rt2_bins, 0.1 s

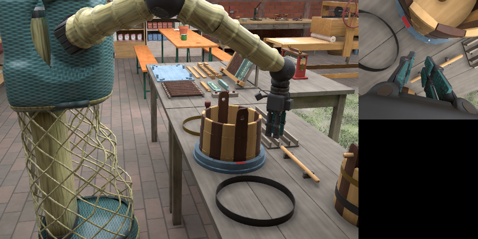R 808 -503 174, -1 1 -100, 70 71 0, 26. Base. Camera 329 -1619 666, 10 93 -36, 99 -11 1

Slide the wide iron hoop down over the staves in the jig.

0 122 114 114 128 128 131 196 128 128 128
